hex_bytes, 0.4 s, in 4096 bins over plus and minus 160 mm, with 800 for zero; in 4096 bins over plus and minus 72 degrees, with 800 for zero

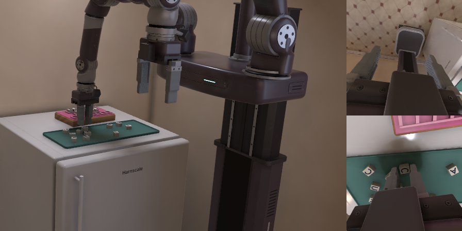R -299 514 1737, 0 100 1, 68 0 74, 25. L -20 234 1072, 0 100 0, -65 0 76, 94. Base. Camera 554, 2 26 97, 100 -8 0

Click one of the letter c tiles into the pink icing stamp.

7FE8068AF800800800BCC800800800800800800000800800800
